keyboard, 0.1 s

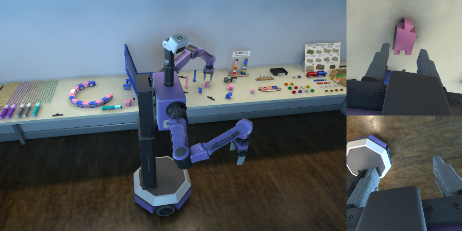R 371 984 866, 0 100 0, 17 0 -99, 94. L 356 1154 1953, 0 100 0, 92 0 -39, 49. Base. Camera 1234, 2 63 77, 100 -3 0

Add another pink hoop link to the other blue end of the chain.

L> f9 w1
